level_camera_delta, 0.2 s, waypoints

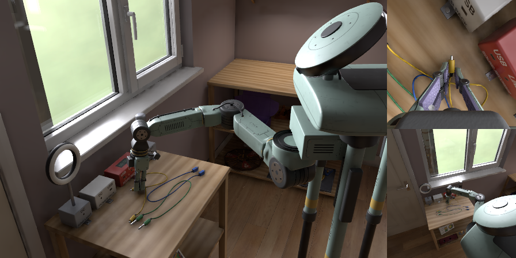R -254 874 1177, -13 99 -6, -44 0 90, 12. Base. Camera 1664, -2 47 88, 100 3 0

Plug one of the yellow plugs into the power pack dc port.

R498467494503505505488 B500500500
